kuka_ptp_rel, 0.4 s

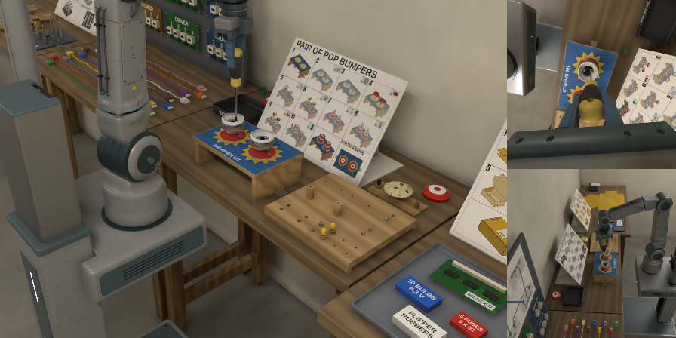R joints -11 -2 1 108 -2 74 -95, 422 72 269, 0 -3 -100, 95 31 -1, 31. Torso joints 510. Base. Camera -474 -1009 821, 56 63 -53, 75 -66 1

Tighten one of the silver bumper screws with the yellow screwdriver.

PTP_REL {A1 -0.93, A2 -0.68, A3 -0.88, A4 1.36, A5 0.10, A6 -2.01, A7 -38.05}
GRIP(21.5)
